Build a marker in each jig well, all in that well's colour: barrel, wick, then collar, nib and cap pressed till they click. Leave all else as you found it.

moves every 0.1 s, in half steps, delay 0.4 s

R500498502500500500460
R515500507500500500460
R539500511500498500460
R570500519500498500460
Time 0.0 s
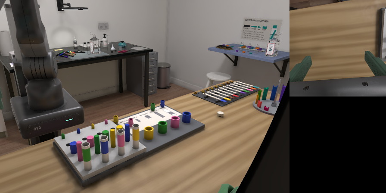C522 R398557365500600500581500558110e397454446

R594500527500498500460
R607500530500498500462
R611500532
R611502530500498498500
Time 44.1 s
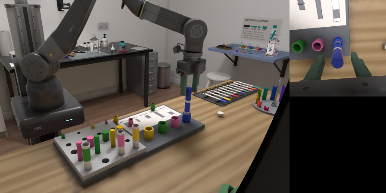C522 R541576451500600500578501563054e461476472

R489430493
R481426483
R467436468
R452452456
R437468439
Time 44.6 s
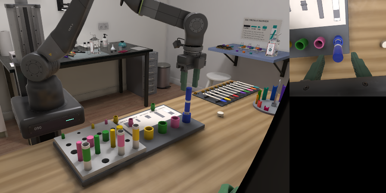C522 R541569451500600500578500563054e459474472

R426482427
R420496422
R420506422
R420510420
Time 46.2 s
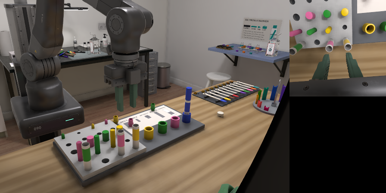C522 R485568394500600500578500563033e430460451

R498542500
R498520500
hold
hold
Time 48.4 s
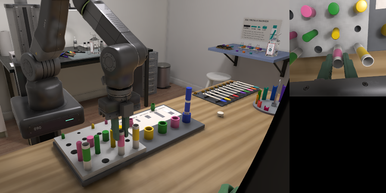C522 R482589391500600500578500563021e438467443

R498476502
R498448502
R498420500
R500406502
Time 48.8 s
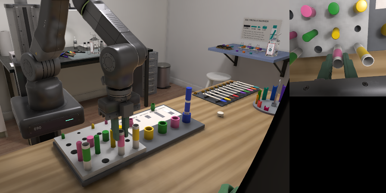C522 R482589391500600501578500563021e438467442

R505410508
R513424517500502500500
R526442530500514500500
R540458545500526500500
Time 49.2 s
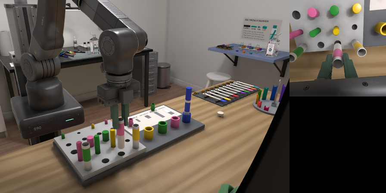C522 R482579391500600500578500563021e433463446

R553478560500530500500
R564494571500530500500
R570508579500530500500
R572518581500532500500
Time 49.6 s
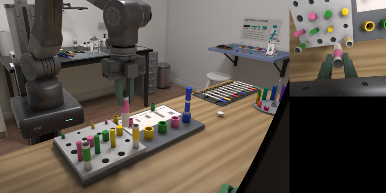C522 R486561396500600500582500558021e427459452

R572524581500532500500
R572524579500530498500
R570524579502530498500
R568526579502532498500
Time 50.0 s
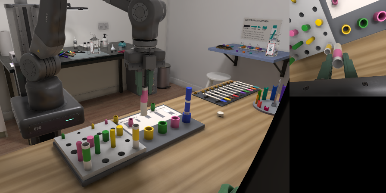C522 R498560409500600500592500540021e432460458

R566530575500532498500
R559536566500528500500
R540542545502518500500
R520540525
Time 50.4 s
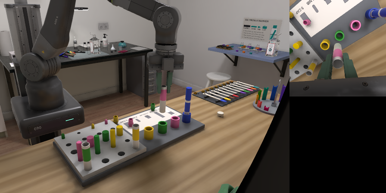C522 R517567428500600500599500515021e442464463

R505524508500500498500
hold
hold
hold
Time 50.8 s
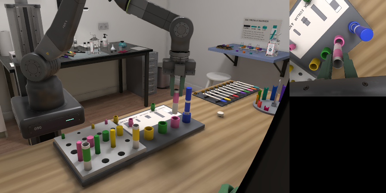C522 R528575440499600500600501498021e452469468

hold
R498506502
R498512502
R498518500
R498520500
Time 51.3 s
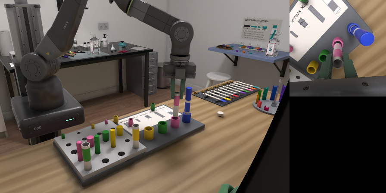C522 R528577441500600500600500498021e454471468

R498532500
R498540500
R498534500
R496520500500500500533
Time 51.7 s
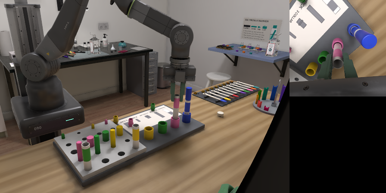C522 R528581441500600500600500498021e455471468

R496508500
hold
hold
hold
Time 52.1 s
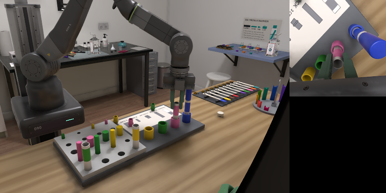C522 R529588441500600500600500498021e458474467

hold
hold
hold
hold
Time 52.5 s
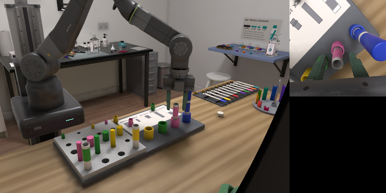C522 R528589441500600500600500498054e459475467

hold
hold
R498474500
R496450500500500500474
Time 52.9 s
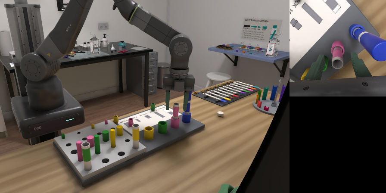C522 R528589441500600500600500498054e459475467

R490434495500492498500
R481430487500486500500
R466438475500482500500
R451452464500482500500
R432470451500482500500
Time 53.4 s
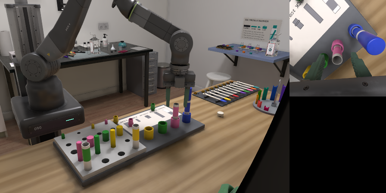C522 R528584441500600500600500498054e456473467

R421484442500482500500
R415498434500480500500
R413506435500480500500
R411512435500482500500
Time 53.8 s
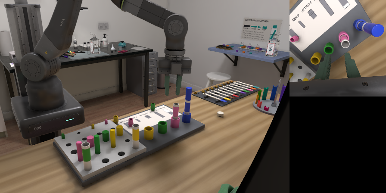C522 R522571436500600500599500511028e447466466

R411512435500482502500
R411514433498482502500
R413514433498482500500
R413514435500482500500
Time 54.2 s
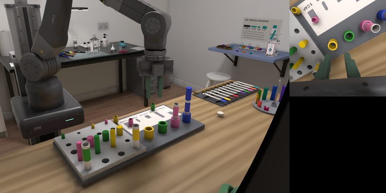C522 R504570422501600500597499525028e437461461

R413514435500482500500
R411514435498482500500
R411514435498482502500
R415516436498482502500
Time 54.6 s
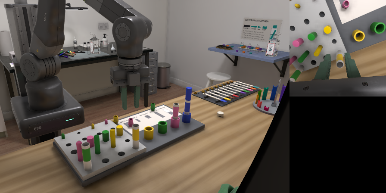C522 R486573408500600500593500538028e429459456

R421524440500482500500
R438538455500480500500
R460550471498482502500
R481548487498490502500
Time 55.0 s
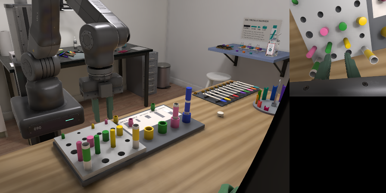C522 R467577394500600500587500550028e423458450

R494536496
R498518502
hold
R500498502
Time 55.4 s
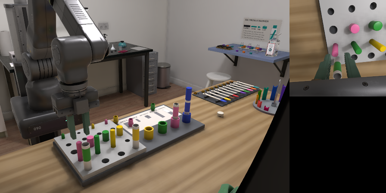C522 R453585384500600500579500562028e422461441

hold
hold
hold
R498498502500500500485
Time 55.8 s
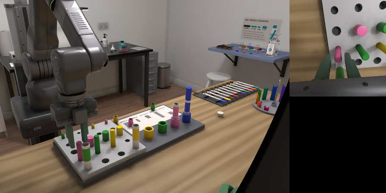C522 R453590383500600500578500563028e424462439

hold
hold
hold
hold
hold
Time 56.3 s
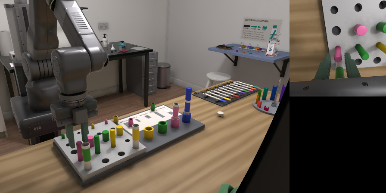C522 R453590383500600500578500563028e425462439

R500474502
R500446502
R500422504
R507414508
R521418518
R536430529
